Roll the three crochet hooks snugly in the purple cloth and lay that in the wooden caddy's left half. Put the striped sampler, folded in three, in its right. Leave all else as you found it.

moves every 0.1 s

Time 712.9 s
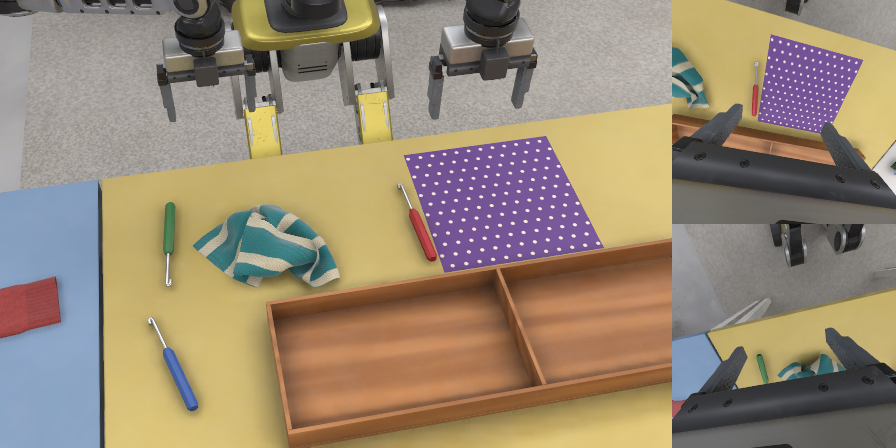C549 R453713489500600500598500519110e385669510 L549694469500600500598500519110e588650529

hold
B505500504
B518500515
B533501528
L502502498 B545502538
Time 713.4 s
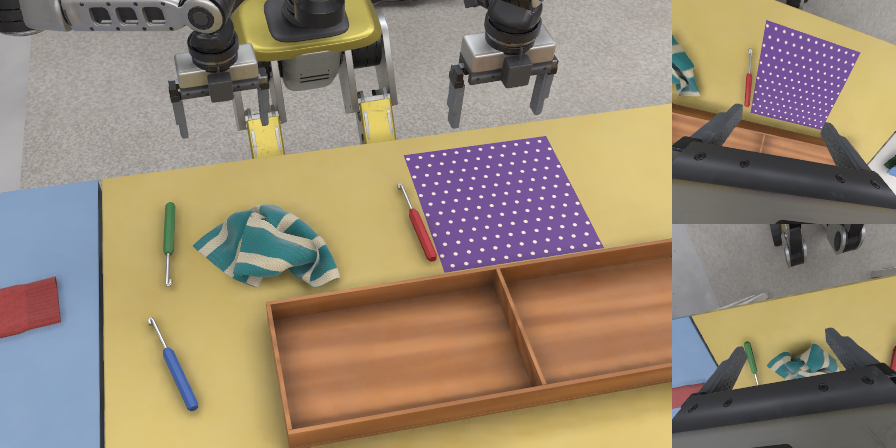C549 R458713481500600500597500523110e389669498 L555693465500600500597500523110e591650527

B549502541
R501500500 B545501538
B534501529
B517500515
R499499501 L499499501
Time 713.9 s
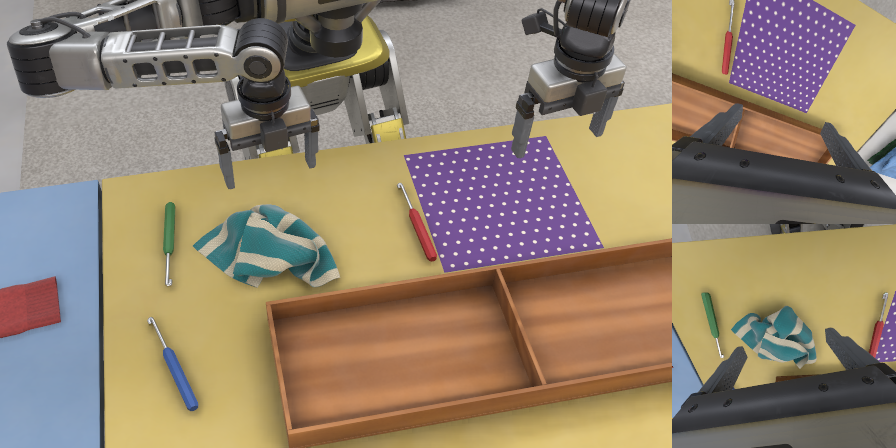C549 R477713457500600500594500535110e406669467 L575694453500600500594500535110e603650519

hold
hold
hold
L500500500
hold
hold
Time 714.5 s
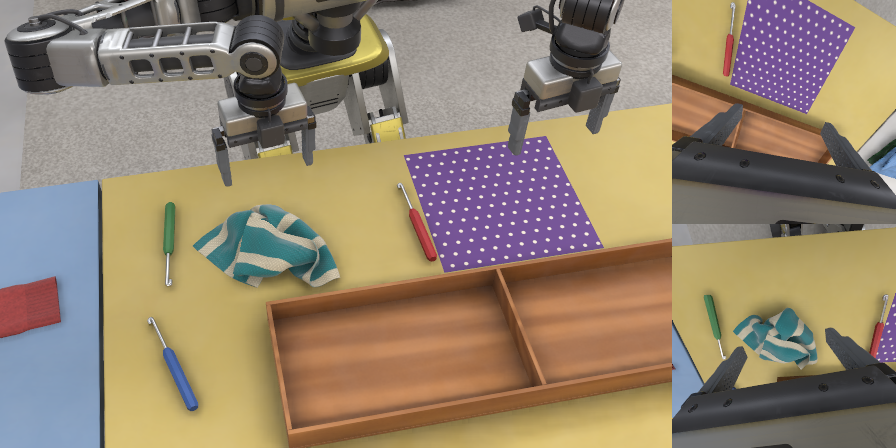C549 R476713458500600500594500534110e405669468 L574694454500600500594500534110e602650519

R495501499500513500494 L509508507501487501486
R489503499500526500487 L518516515503474502468
R487504499500532500500 L523521520504467502500
R487504499500534500493 L526524522504462503479
R486504499500536500500 L529526525503458504500e524510530
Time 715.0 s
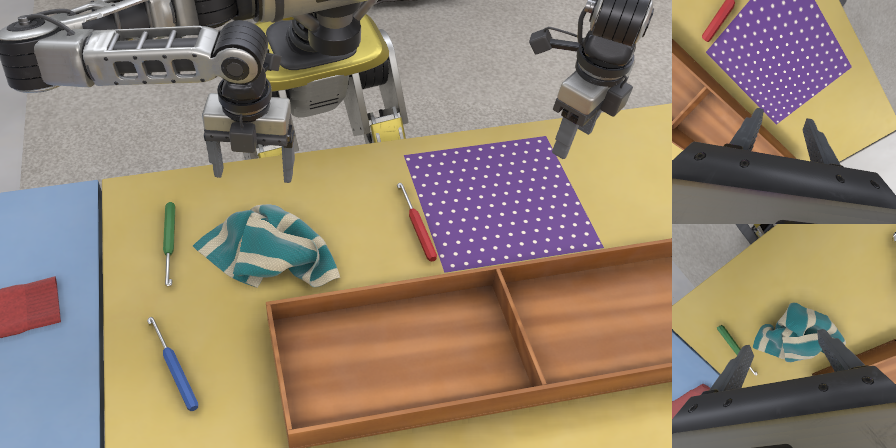C549 R470715457500600500598500483090e400671471 L585704463494600504561500579056e611654527

R485504499500538500491 L530527526503457505488e523511534
R483504499500541500500 L528525525502458505500e521512535
R483504498500543501491 L527524523501460505500
R482505498500546501500 L524521520501465504500
R481506499500548500490e486506515 L520518517500471503500
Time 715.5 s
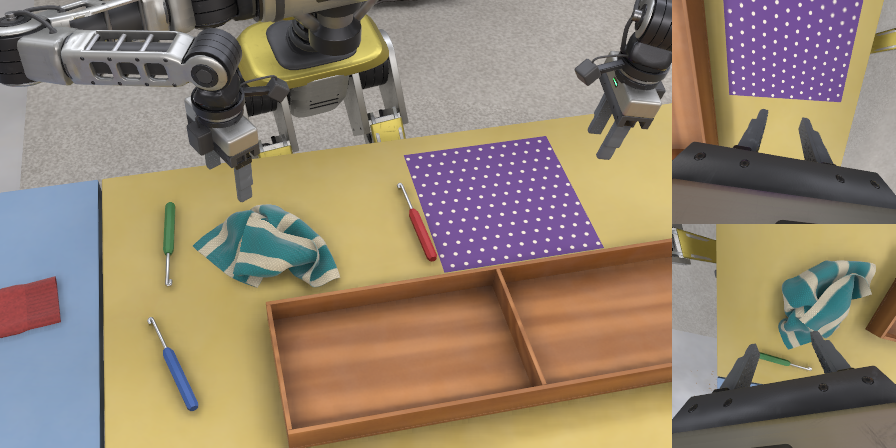C549 R460718457500600500554500416062e393674477 L600717476484599499491500600044e622661546

R480506499500549500500e486505516 L511510510500483502500
R480505498500550500491e487506516
R480505498500550500500
R481505498500549500491
R482505498500547500500 L500500500
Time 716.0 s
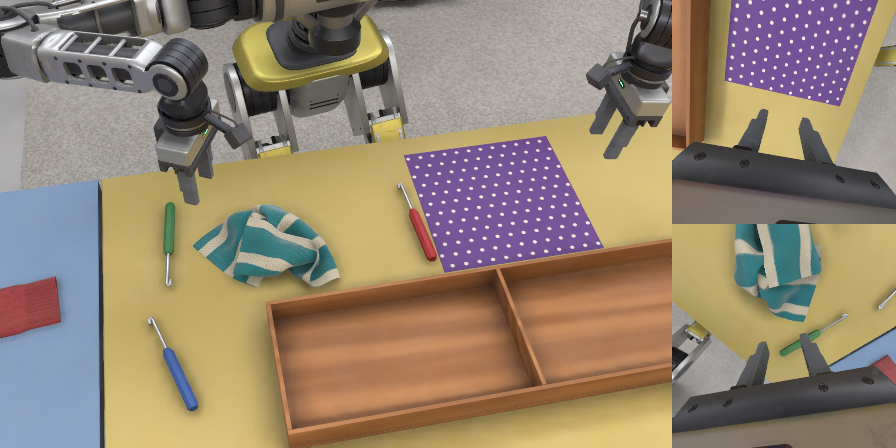C549 R450720456500600500472500404044e386678486 L602719477483598497482500598044e624663550

R482504498500544500500
R483504499500542501500
R484504499500540501500
R486504499500537500500
R487504499500534500500
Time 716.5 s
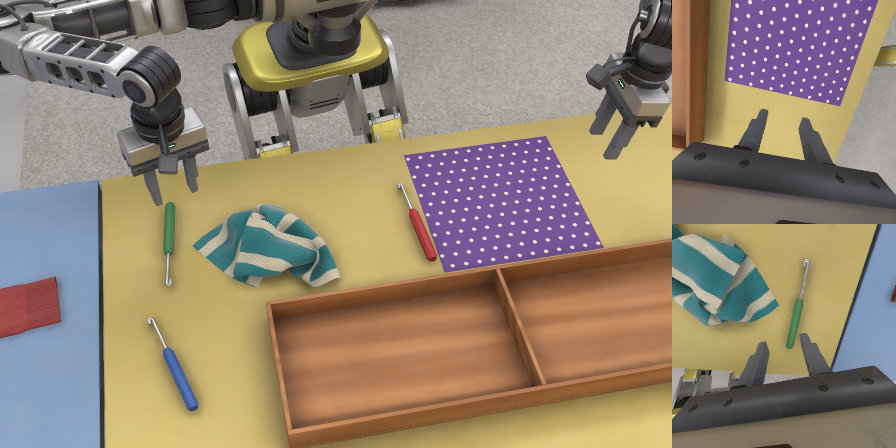C549 R440723455500600500409500458044e382682493 L602719477483598497482500598044e624663550

R488503499500530500500
R490503499500526500500
R493502499500517500500
R497501499500508500500
hold
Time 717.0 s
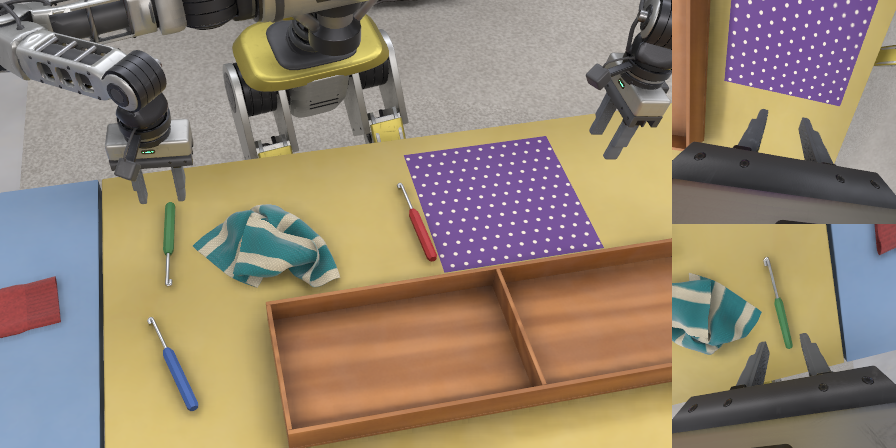C549 R437724455500600500400500491044e380684497 L602719477483598497482500598044e624663550

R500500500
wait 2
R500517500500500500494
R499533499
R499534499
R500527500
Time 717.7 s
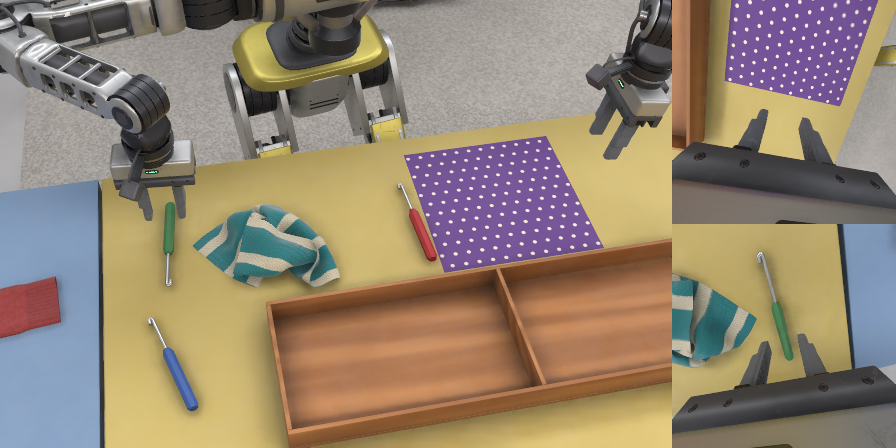C549 R436735454500600500400500491038e380685498 L602719477483598497482500598044e624663550

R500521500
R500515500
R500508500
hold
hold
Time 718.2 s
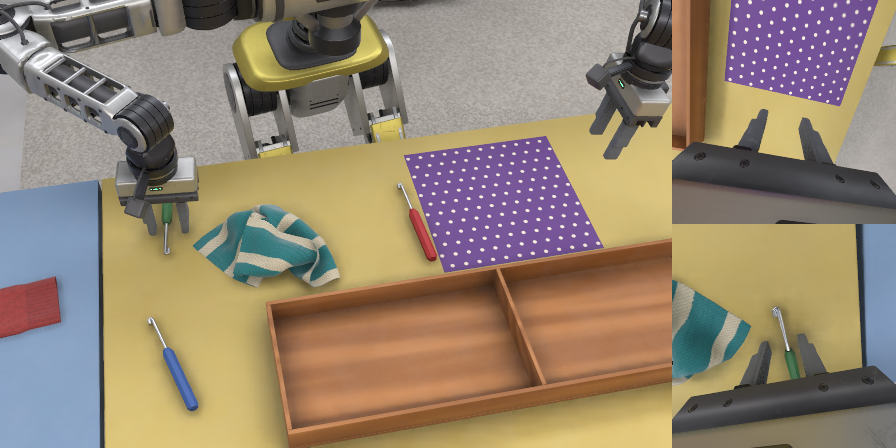C549 R436742454500600500400500491038e380685499 L602719477483598497482500598044e624663550

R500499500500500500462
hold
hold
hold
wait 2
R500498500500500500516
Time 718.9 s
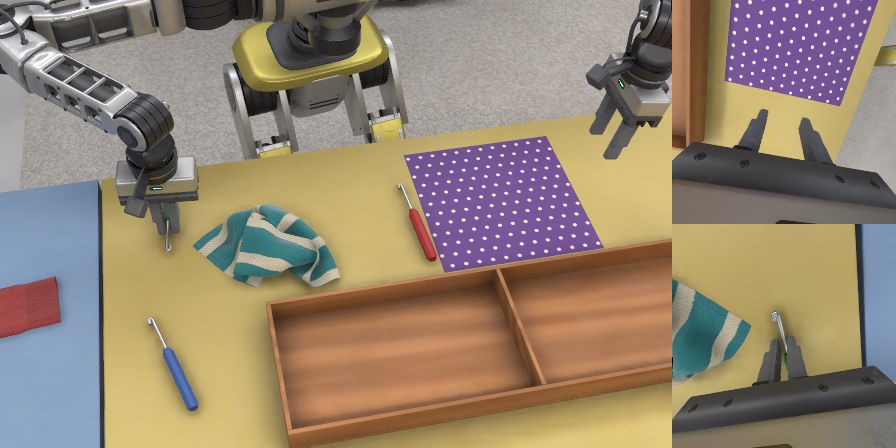C549 R436741454500600500400500491010e380685499 L602719477483598497482500598044e624663550

R500495502500500500524
R498494512503500501500
R496495523506499501500
R496499525505499500500
R497502522503500500500
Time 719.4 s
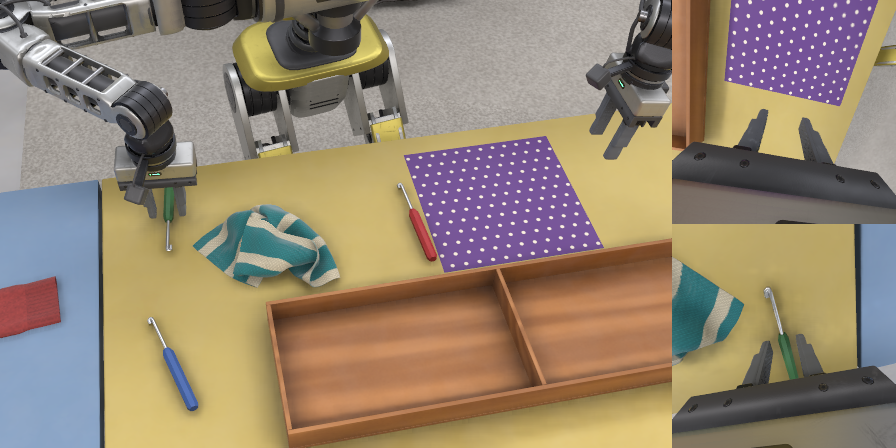C549 R435739462500600506401500490034e378686503 L602719477483598497482500598044e624663550

R498505515
R499506509500500500503
R499505504
R500502501
hold
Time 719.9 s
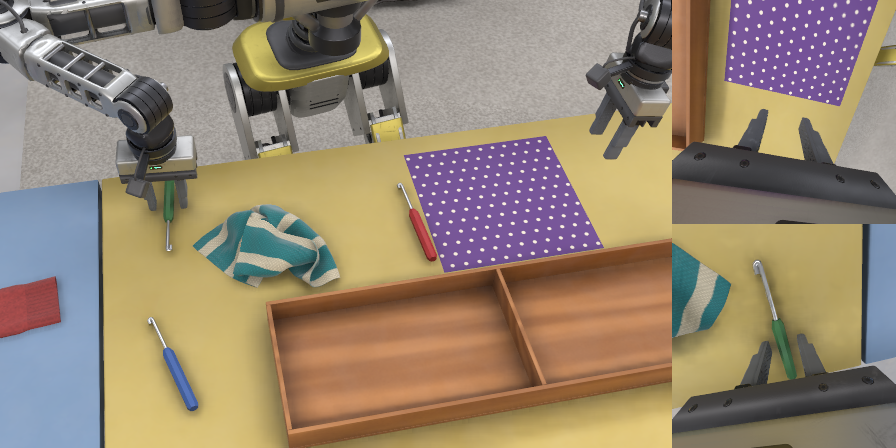C549 R435741467499600507400500490037e377686507 L602719477483598497482500598044e624663550

R500500500500500500463
hold
hold
hold
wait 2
R500492500 L510500502
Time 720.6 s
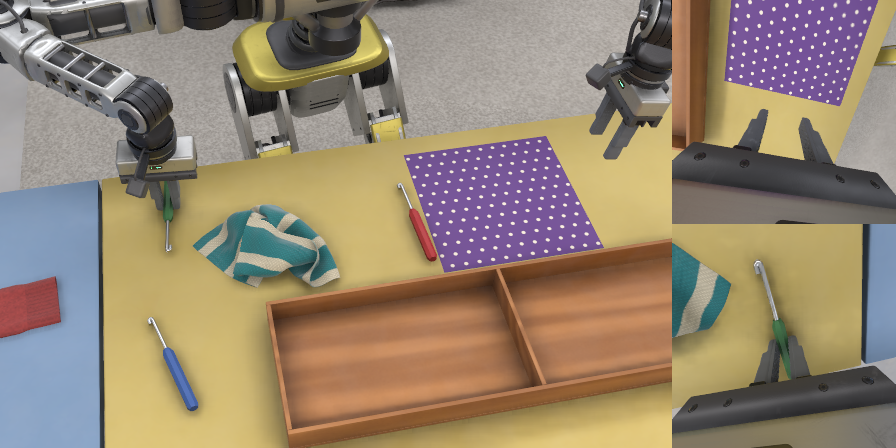C549 R434741467499600507400500490014e377686507 L602719477483598497482500598044e624663550

R500483500 L519500504
R500475500 L522500505
R503470500501499500500 L520500504
R516469499501493500500 L512500503
R531472499500486501500 L505500501
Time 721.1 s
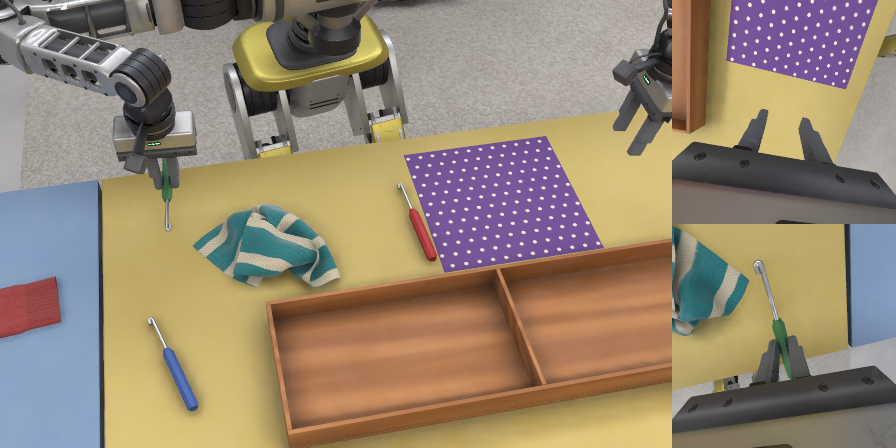C549 R437728467499600507401500486014e378685502 L611719479483598497482500598044e625665553

R543481499500483501500
R551490498500482500500
R557496498501481499500e538479447
R561498498501479499500
R565498497500477499500
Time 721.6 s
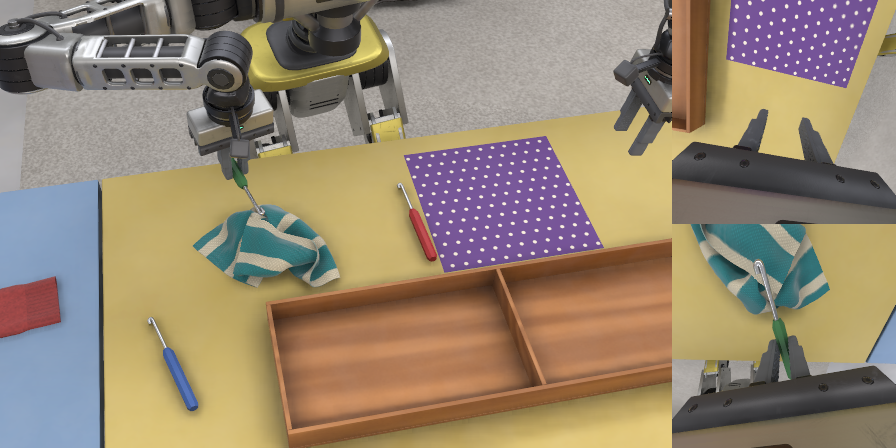C549 R466722466496600506413500451014e397675473 L612719479483598497482500598044e625665553

R570499498500476499500
R574500498500475499500
R577500497500474499500e579490471
R578500497499473499500e580492481
R577500497499473499500e579496491
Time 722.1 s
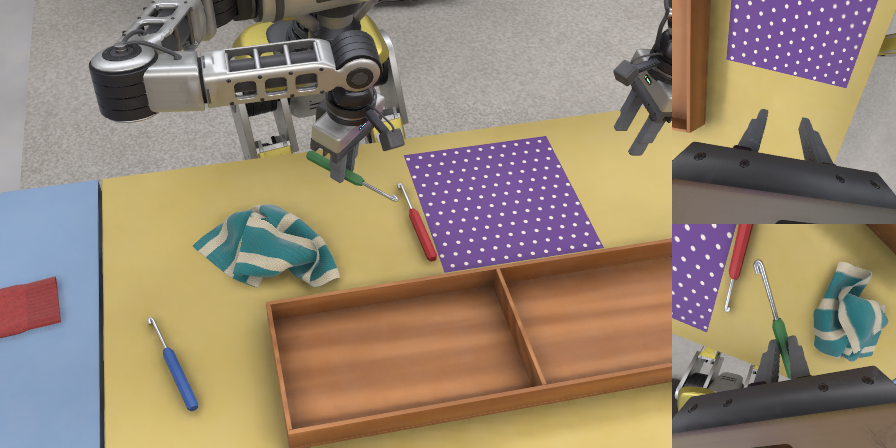C549 R507721464493600504446500416014e439669454 L612719479483598497482500598044e625665553

R575501497500474499500
R572502496500475499500
R568501496500477498500
R564502496499478498500
R559503496499479499500
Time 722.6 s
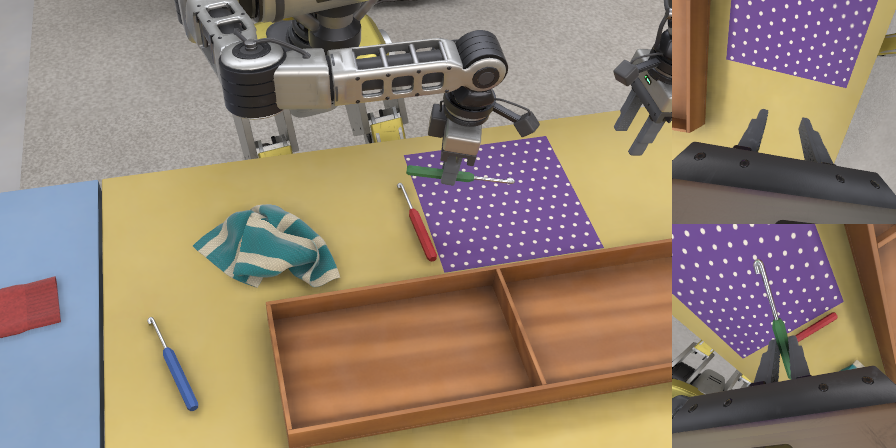C549 R545722463493600501489501401014e478670458 L612719479483598497482500598044e625665553

R553506497499481499500
R541516496499482499500
R528525496500484499500
R514529496500491499500
R504528497
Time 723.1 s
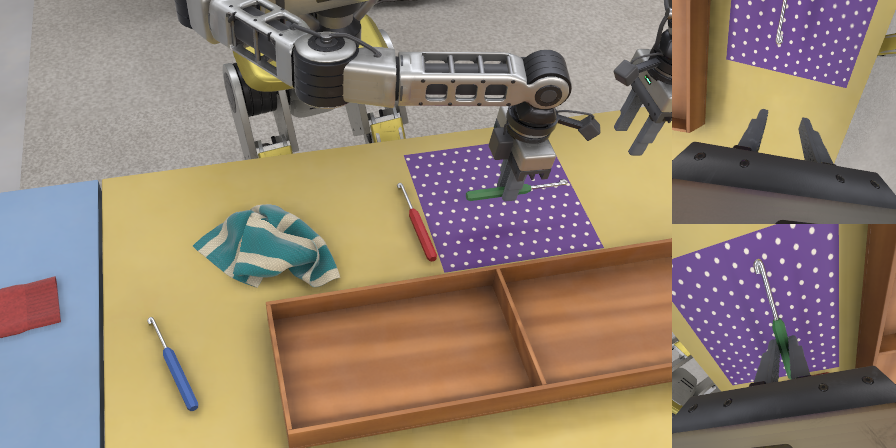C549 R565732462493600499518501402014e497677469 L612719479483598497482500598044e625665553

R500523498
R499518499
R500513499
R500509499
hold
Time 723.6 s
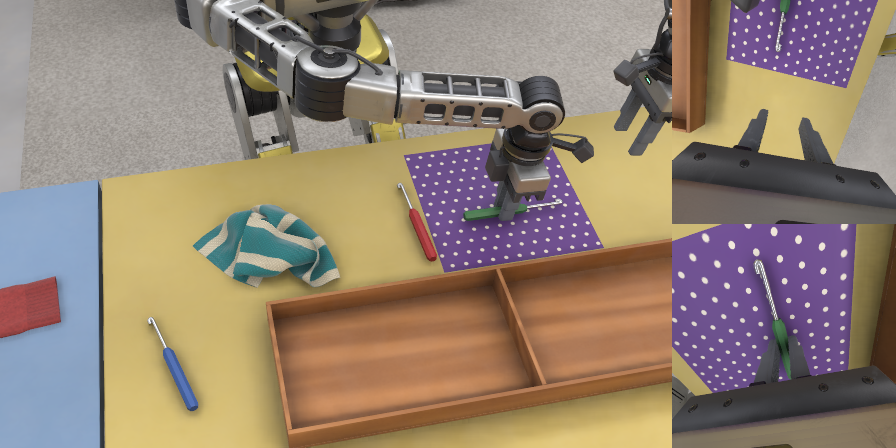C549 R565741462493600499518500402014e497682469 L612719479483598497482500598044e625665553

R500501500500500500510
R500500500500500500508
hold
hold
R500497500
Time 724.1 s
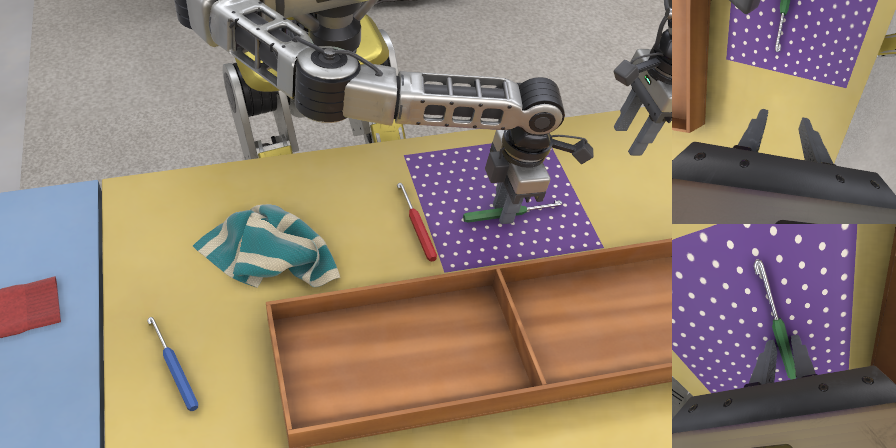C549 R565741462493600499518500402022e497682469 L612719479483598497482500598044e625665553

R500485500
R499471500
R495463497500504499503
R489463492500509498504 L497500499500498500500
R476473483500512497500 L483501492500489499500
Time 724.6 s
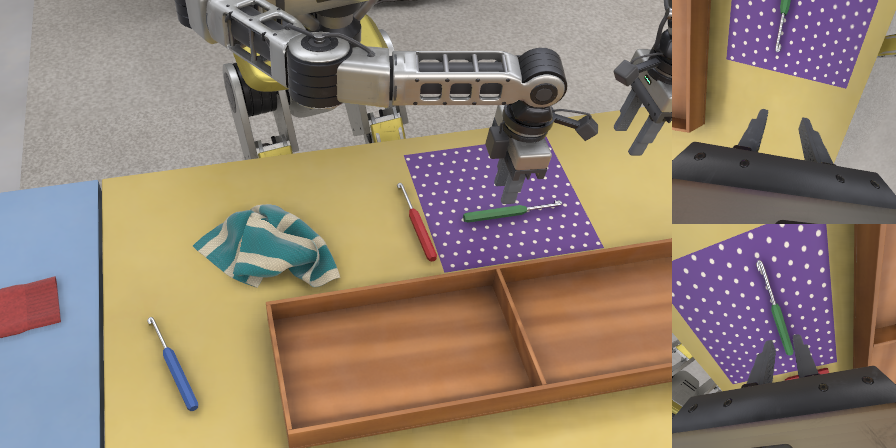C549 R563726460495600499512500401026e494674467 L611719479483598497481500598044e625665553

R464486476500513497500 L468502484501480498500
R456494470501514496500 L458503478501475497500e490484477
R454496468500514496505 L454503476501472497500
R450497466500515497500 L450502475502468497500
R446498463500516497504 L446503473502466498500
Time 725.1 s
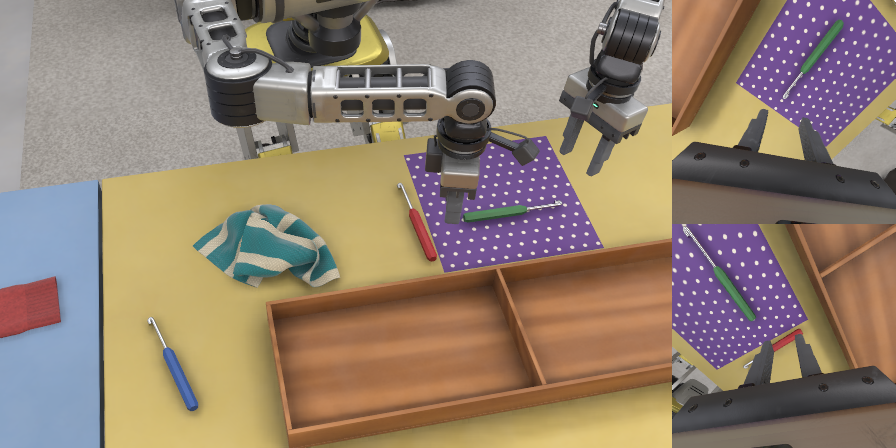C549 R539721444502600499485500401031e467672454 L589720468491599493437500578044e618657539

R443500461499517496500 L442504471502464498500e466478453
R441500460499518496503 L440504470503462498500
R439500459499518496500 L441503470503463498500
R439500458498518496503 L444504472503465499500
R439500458497518496500 L448504474503467500500
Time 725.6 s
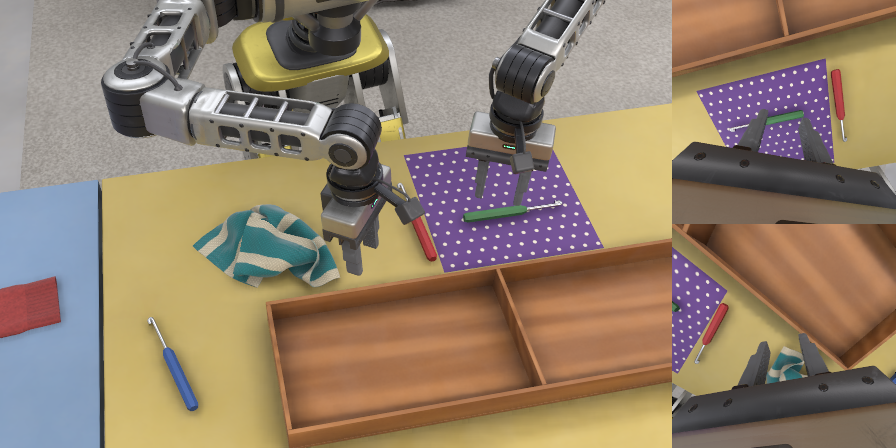C549 R506721422510599495452500412041e435674453 L556722452499600496402500521044e595649513

R440500459497518496503e458502511 L452503476503470500500
R443500461497518497500 L457503479502473500500
R445500463497517497500 L463502482501477501500
R449500465497515497500 L479501489501486501500
R452500467497514498500
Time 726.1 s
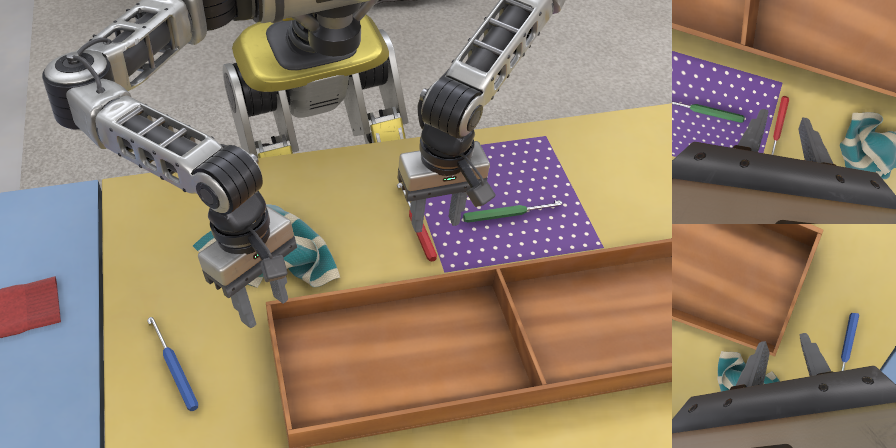C549 R474721401514598486427500432044e416676459 L535724442500600500403500475044e574652500

R456500469497514498500 L500500500
R459501471497513498500
R464504475497511499500 L500500500
R471506480498510499500
R482505488499507500500
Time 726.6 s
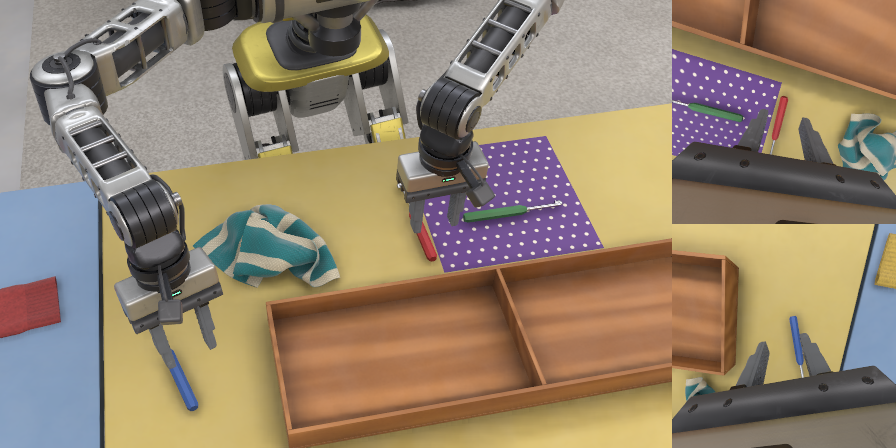C549 R453723386513597478413500451044e412678461 L535724442500600500403500475044e574652500

R491502495499503500500
R498500498
R500500499
hold
hold
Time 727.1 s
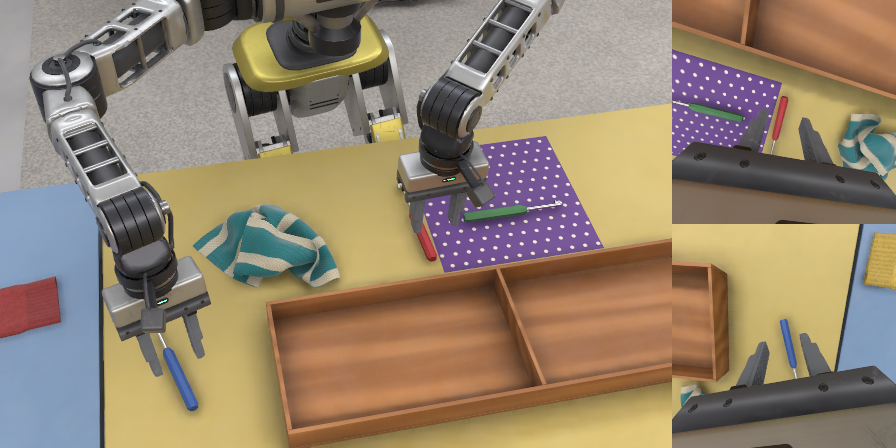C549 R451723385512597477412500453044e412679461 L535724442500600500403500475044e574652500

L501517500500500500494e498504497
L501533500
L500535500
L500528500
L500521500
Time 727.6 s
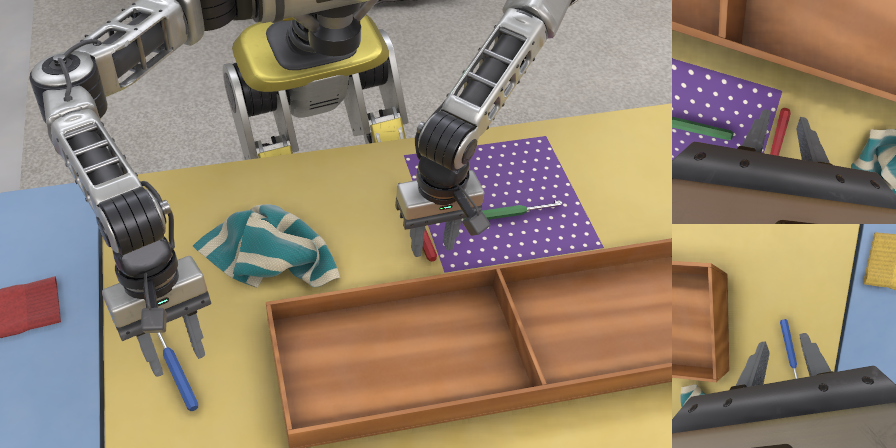C549 R451723385512597477412500453044e412679461 L536739442500600500403500475038e574657498

L499515500
L500508500
hold
hold
L500499500500500500462
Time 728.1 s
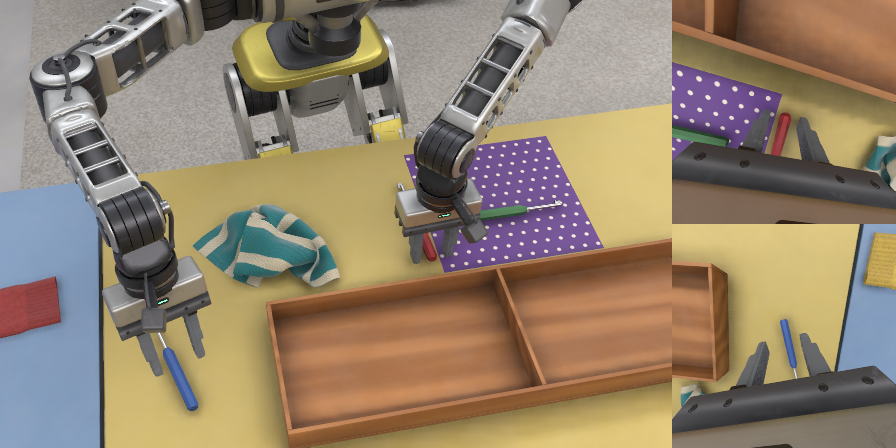C549 R451723385512597477412500453044e412679461 L536742442500600500403500475038e574659497

hold
hold
L500500500
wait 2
L500492500
L500484500
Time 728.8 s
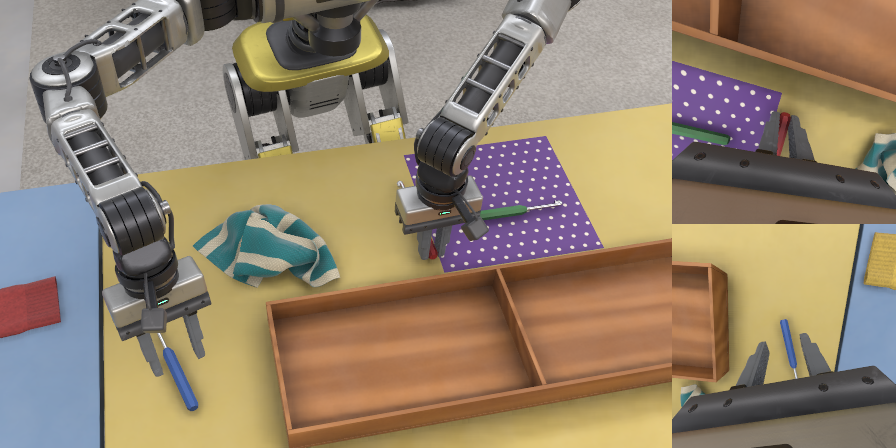C549 R451723385512597477412500453044e412679461 L536739442500600500403500475014e574659497

L500475500
L500470501500502500500
L503473506500515500500
L506479513500529500500
L509482518500538500500
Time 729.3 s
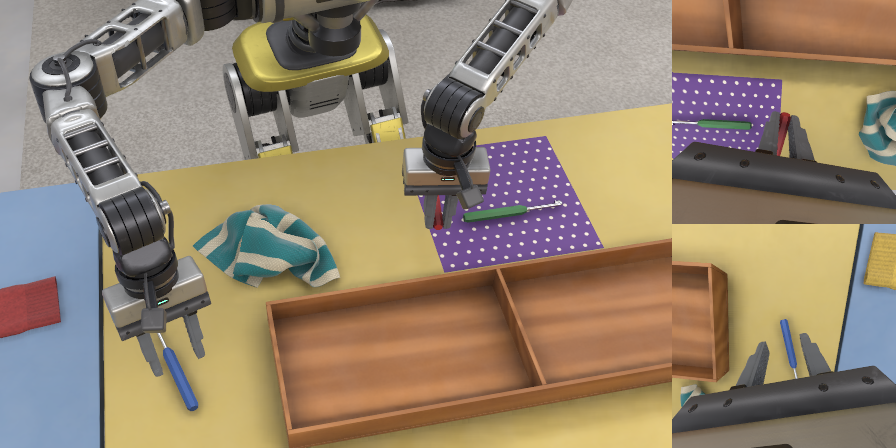C549 R451723385512597477412500453044e412679461 L537726446500600500400500505014e578652501

L511483522501544500500
L512489527501548500500e526493517
L514496531500550500500
L513504530500549500500
L511511525501546500500
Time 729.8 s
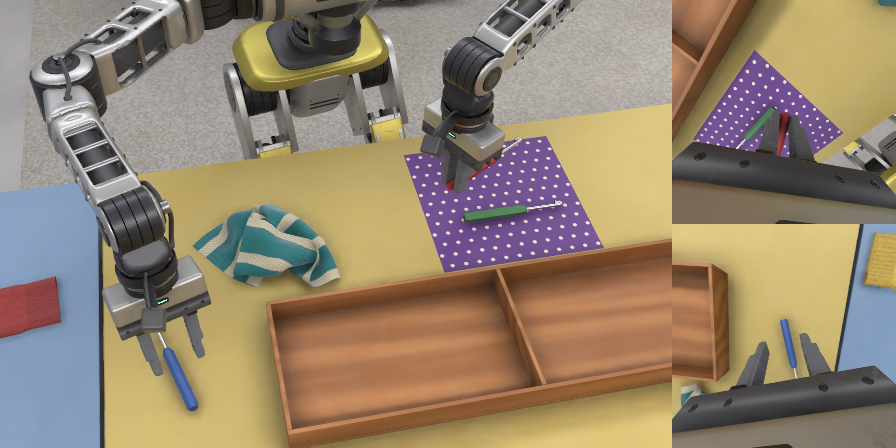C549 R451723385512597477412500453044e412679461 L544723461500600500443500582014e593650510

L506518514501541500500
L502523504500534500500
L499525500500520500500e500512494
L500525500500507500500
L500522499
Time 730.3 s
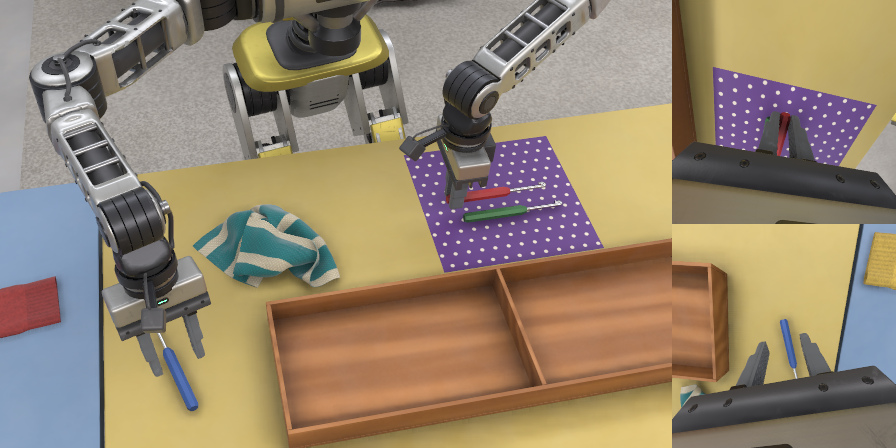C549 R451723385512597477412500453044e412679461 L545734463500600500482500598014e596658509

R500500500 L500519498
L501513497
L500509498
L500504499
L500501500500500500510
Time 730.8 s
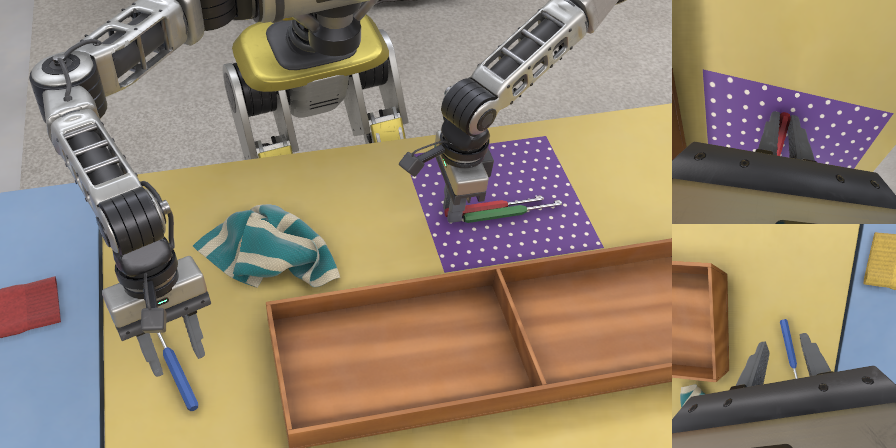C549 R451723385512597477412500453044e412679461 L545741462500600500482500598014e596661507

L500500500500500500508
L500497500
L500484500
L501470500500500500504
L502463501500500501500
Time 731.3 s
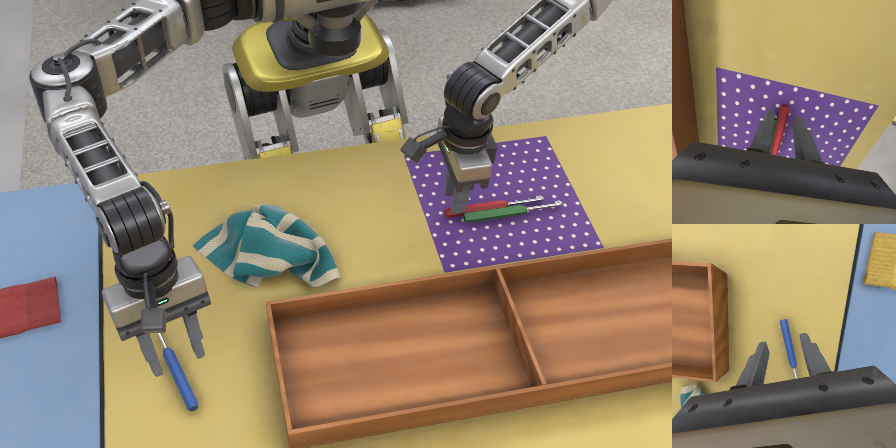C549 R451723385512597477412500453044e412679461 L546732462500600500482500598026e597658509

L507463502500500502504
L523473506499500503500e519490523
L540484511499500504506e530497532
L552492515500500504500e536506539
L558497516500500504506e535511542
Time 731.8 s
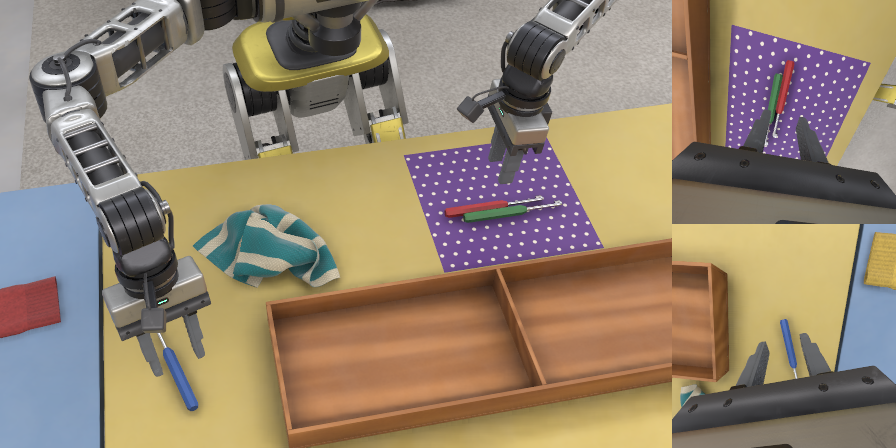C549 R451723385512597477412500453044e412679461 L562721466494600499481500598036e609656523

L559499517499500504500e532514544
L559500517499500504500e527516543
L555500515500500504500e520515537
L550499514500500503500e514512531
L540496511500500503500
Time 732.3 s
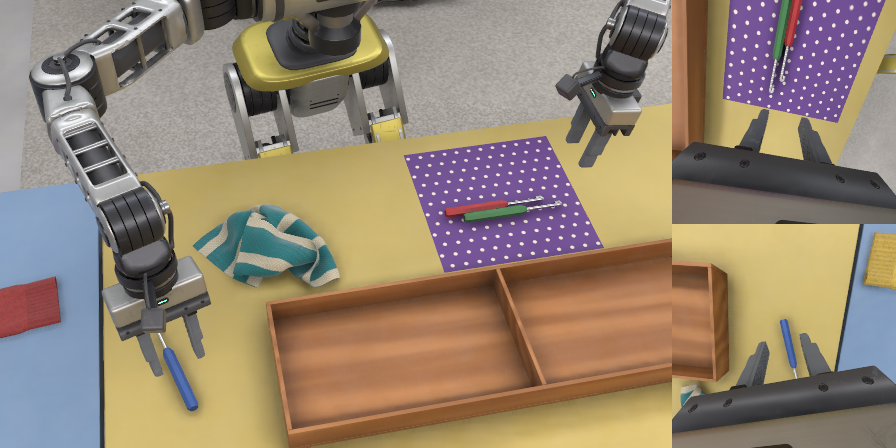C549 R451723385512597477412500453044e412679461 L595721476485599497482500598042e623663545

L530494508500500502500
L518495505500500501500
L508497502
hold
L500499500
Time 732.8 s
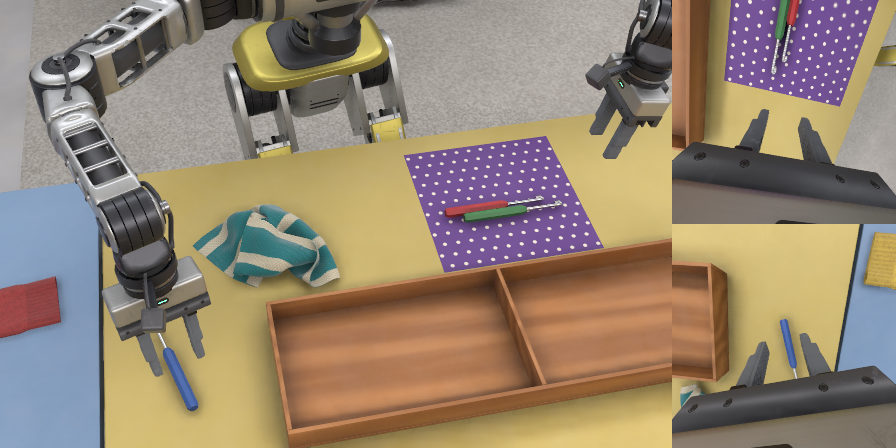C549 R451723385512597477412500453044e412679461 L602719478483598497482500598042e624665550

hold
L500500500
R500502499500500500494
R503516493
R506531487
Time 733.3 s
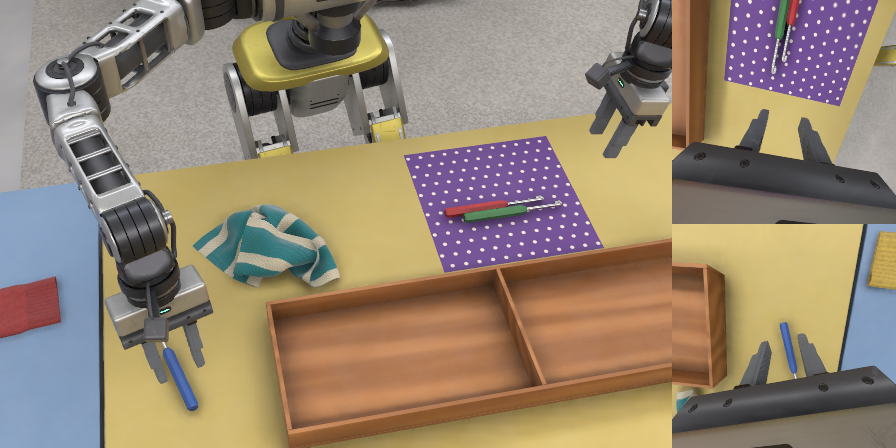C549 R451728383512597477412500453038e413680461 L602719478483599497482500598042e624665550

R505534489
R502528495
R500521498
R500516499
R501509500
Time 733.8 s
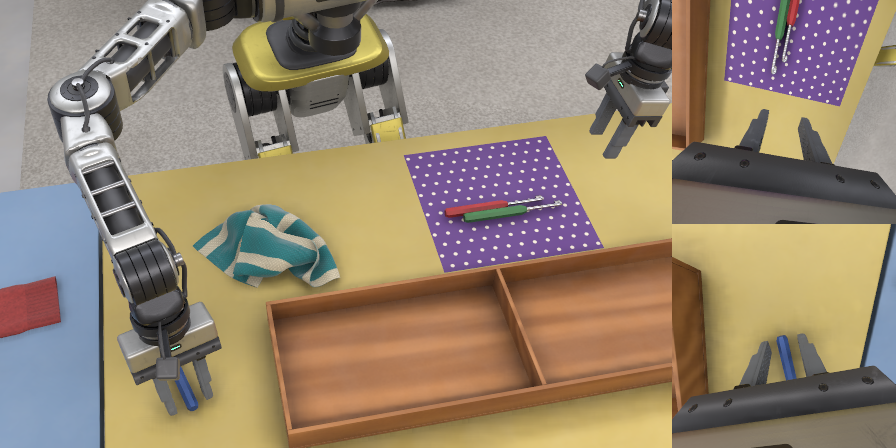C549 R452741380512597477412500453038e416685459 L602719478483599497482500598042e624665550

hold
hold
R500500500500500500462
hold
hold
